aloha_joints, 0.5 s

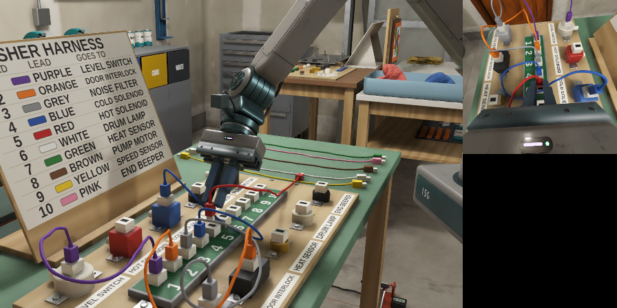R joints 5 36 -1 108 74 40 55, 631 85 86, 36 58 -73, 85 -53 1, 13. Torso joints 524. Base. Camera 672 871 417, -9 -95 -30, -100 9 0
[0.082, 0.629, -0.013, 1.881, 1.293, 0.698, 0.959, 0.12, 0.524, 0.000, 0.000, 0.000]

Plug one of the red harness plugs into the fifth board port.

[0.096, 0.665, -0.002, 1.886, 1.323, 0.685, 0.910, 0.00, 0.524, 0.000, 0.000, 0.000]
